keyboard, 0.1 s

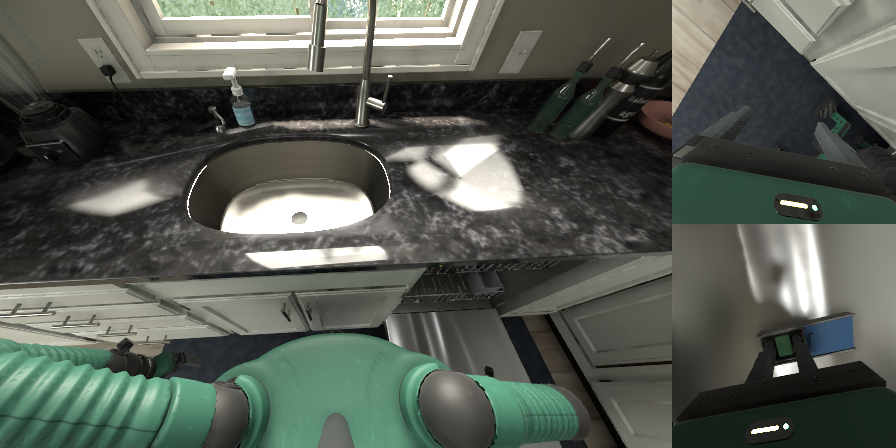R 563 1179 -45, 0 100 -3, 100 0 5, 31. L -480 813 23, 0 100 0, 86 0 52, 110. Base. Camera 1364, 0 81 58, 100 0 0

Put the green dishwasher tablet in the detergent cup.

R> r14 z11
